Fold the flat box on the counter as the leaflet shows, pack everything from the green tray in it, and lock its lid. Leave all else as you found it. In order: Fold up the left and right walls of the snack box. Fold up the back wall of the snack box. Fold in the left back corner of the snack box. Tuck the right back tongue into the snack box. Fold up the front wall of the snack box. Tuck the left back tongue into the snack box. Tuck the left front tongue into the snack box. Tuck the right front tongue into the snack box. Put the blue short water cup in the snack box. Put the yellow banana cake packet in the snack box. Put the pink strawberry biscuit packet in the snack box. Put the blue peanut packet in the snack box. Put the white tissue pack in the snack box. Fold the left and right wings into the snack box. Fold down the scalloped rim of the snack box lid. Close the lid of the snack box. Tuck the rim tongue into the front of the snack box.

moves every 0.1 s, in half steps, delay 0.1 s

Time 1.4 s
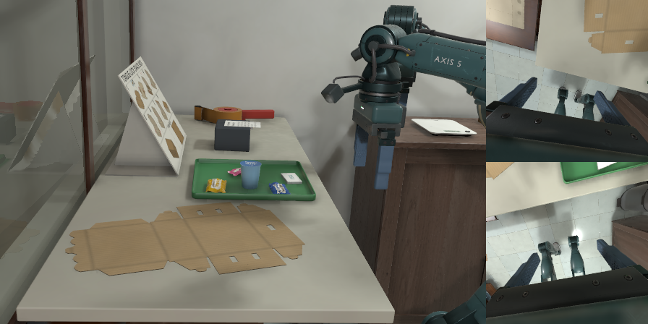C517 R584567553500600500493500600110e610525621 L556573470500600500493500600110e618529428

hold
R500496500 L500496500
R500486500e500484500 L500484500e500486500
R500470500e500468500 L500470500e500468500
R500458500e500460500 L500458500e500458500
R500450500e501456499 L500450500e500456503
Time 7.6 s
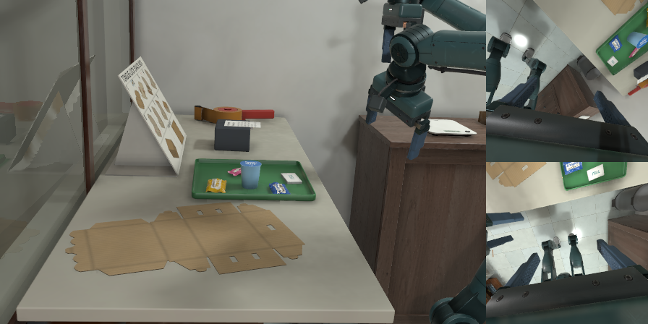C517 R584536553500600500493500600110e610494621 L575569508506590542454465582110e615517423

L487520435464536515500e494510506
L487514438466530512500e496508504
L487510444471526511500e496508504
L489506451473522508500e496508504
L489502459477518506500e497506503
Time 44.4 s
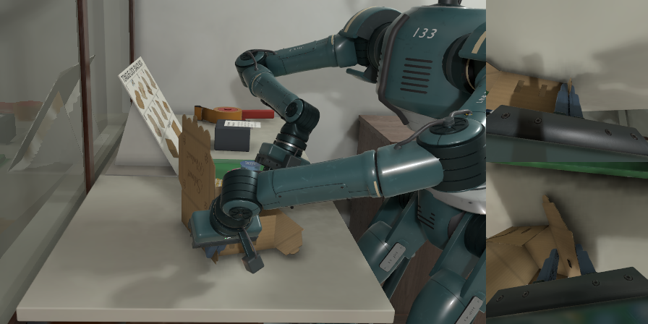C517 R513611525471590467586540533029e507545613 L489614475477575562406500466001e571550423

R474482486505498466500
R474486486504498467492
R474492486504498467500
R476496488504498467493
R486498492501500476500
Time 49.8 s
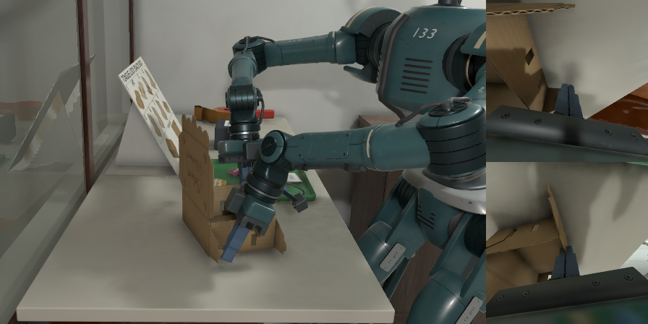C517 R506608521510595471594501535000e505540610 L495614471461591487533500405000e565546426

L499500507499424501500
L502500504500466500500
L509500505500498500500
L517500511500516500500
L522500515500526500500
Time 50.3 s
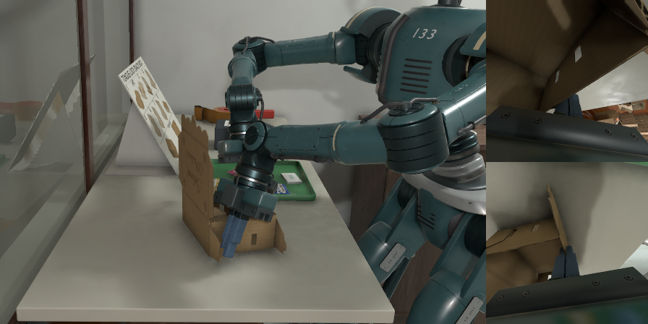C517 R506608522510595471594501535000e505540610 L496614473469591471568500427000e561547432

L519500518500530500500
L515502517500526500500
L509502517500518500500
L504502507500514500500
L498500496500512500510
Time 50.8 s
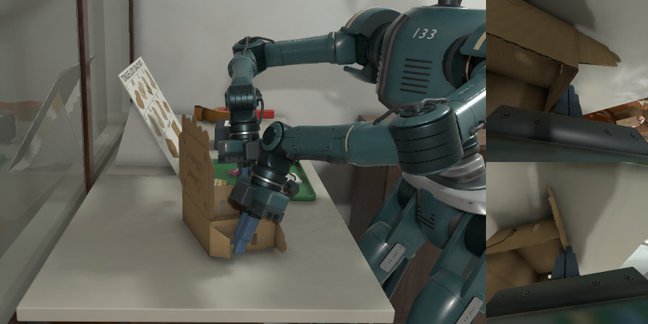C517 R506608522510595472593500536000e505540610 L500614477464591479550500414000e563546429

L498500490
L498500496
hold
hold
L503500500500504500500
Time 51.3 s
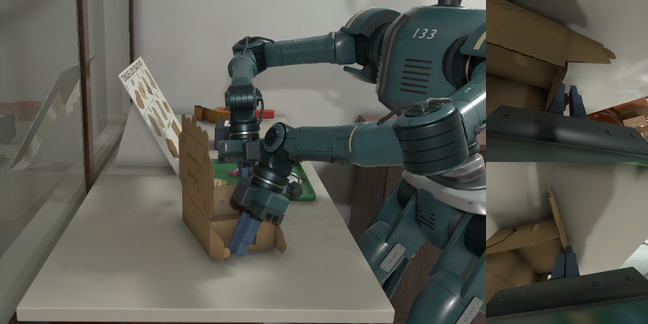C517 R506608522510595471594501535000e505540610 L500614476463591481547500412010e564546428

L507500501500510500500
L514500500500516500500
L518500498500520500500
L515500487521518495500
L508500472548512490500
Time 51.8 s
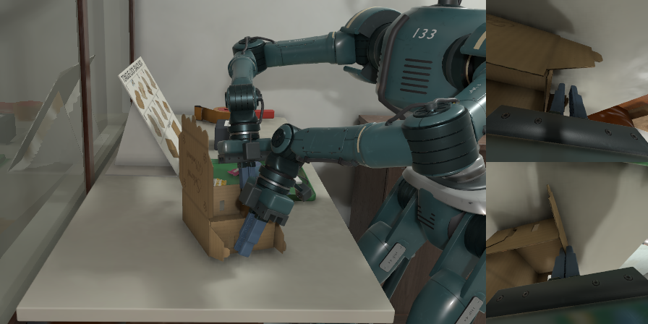C517 R506608522510595471594501535000e505540610 L503614476461591487535502406010e570545422

L502496463565506487500
L498490462568504487500
L479488466548502493500
L460494473521502498500
L466500484e479496510
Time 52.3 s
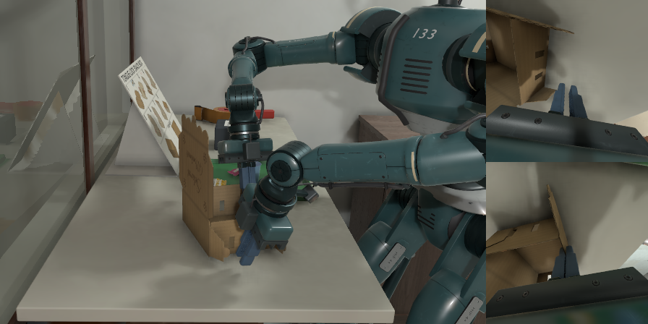C517 R506608522510595471594501535000e505540610 L501612466470589534532543416010e582546415

Le490494504
L499500499
hold
hold
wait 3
L492500517
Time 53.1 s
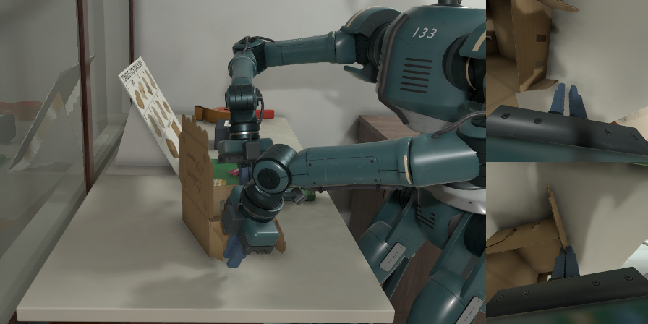C517 R506608522510595471594501535000e505540610 L498612465470589535532544416010e581545415

L487500534
L495502537
L506502531
L509500531
L505500532
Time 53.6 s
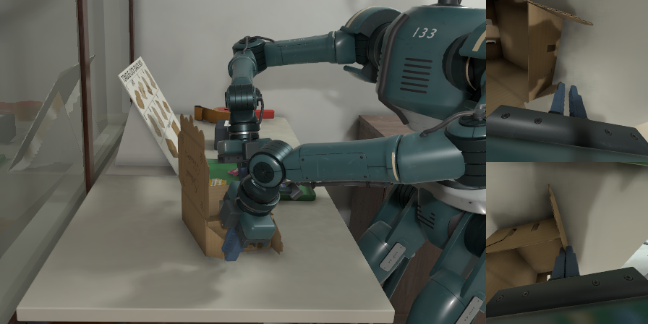C517 R506608522509595472594501534000e505540610 L497613472471589535532544416010e577546417

L499500530
L496500524
L495500517
L495500511
L497500506
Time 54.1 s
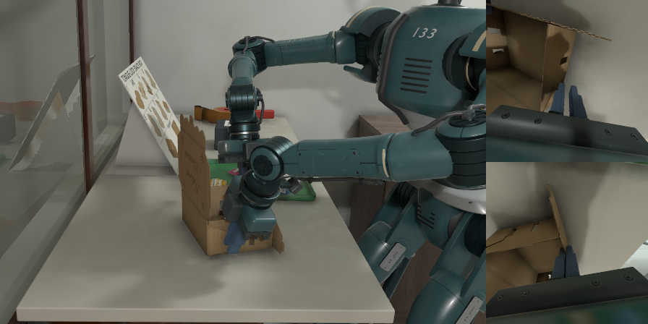C517 R506608522510595471594501535000e505540610 L497613479470589535532544416010e575547419

L499500501
L502500483
L508500463
L509500456
L506500462
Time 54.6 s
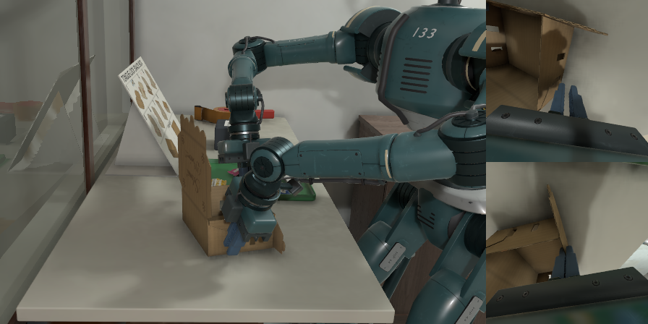C517 R506608522510595471594501535000e505540610 L498612474470589535532544416010e578546417

L502500477
hold
hold
hold
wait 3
L507478504486532506503
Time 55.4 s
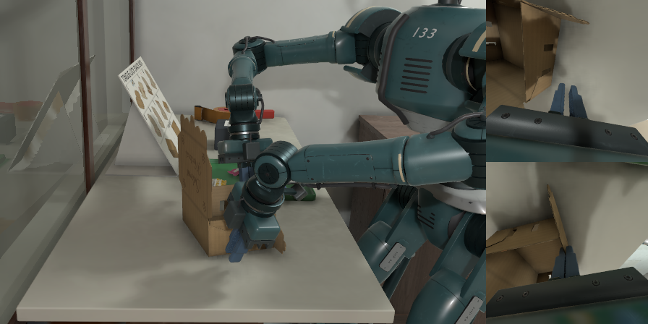C517 R506608522510595471594500535000e505540610 L498612470470589535532544416010e579546416

L516458510471566511505
L526456514466578512500e487462499
L537466513469580509500e491462497
L547480515470580508500
L553494514475580506505
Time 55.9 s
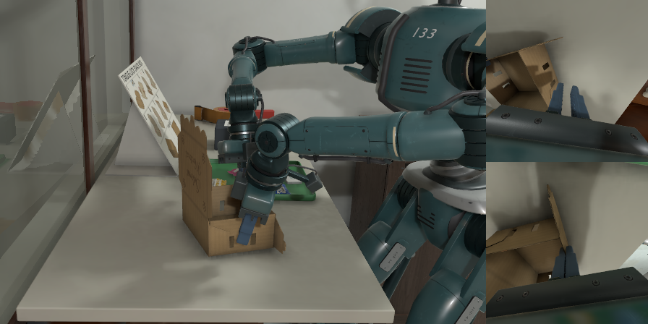C517 R506608522510595471594500535000e505540610 L505603473481595526471520406015e577538416

L557502513477582503500
L557506513479582502500
L555506514480582500500
L551506513483578500500
L531504508490548499500
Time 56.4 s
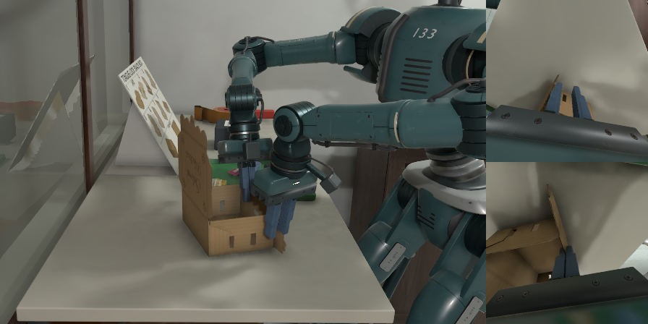C517 R506608522510595471594500535000e505540610 L521604476494599515412502452020e577536416

L511502503497516497503
hold
L499500499500500500500
hold
hold
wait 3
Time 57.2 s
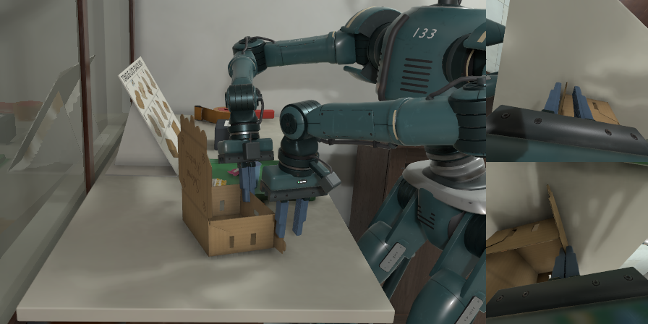C517 R506608522510595471594501535000e505540610 L524604477496599513406501465023e577536416

L499530504500500500495
L497556506500500500493
L497552506e492520509
L499530504500500500484e490506507
L500514503e499504501
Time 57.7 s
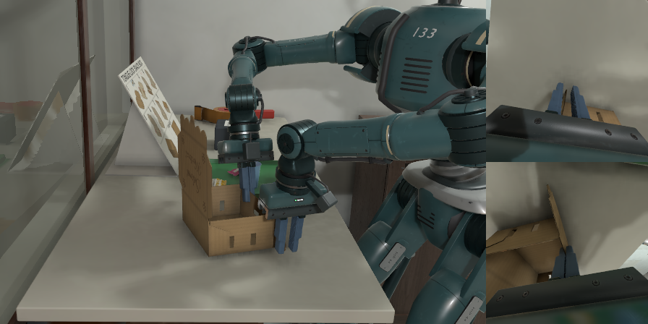C517 R506608522510595471594501535000e505540610 L523614478496599513406501465008e574539418

Le500502500
hold
L500500500500508500500
L493500499500544500500
L489500497501582499500
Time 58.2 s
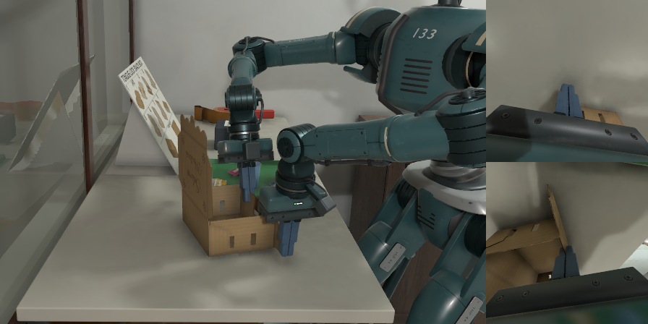C517 R506608522510595471594500535000e505540610 L522615478498599513402500479000e574539418

L486500500501598499500
L486500503503602500500
L487500505503604500500
R501500499499500499500 L489500506501604499500
L490500510500602500500
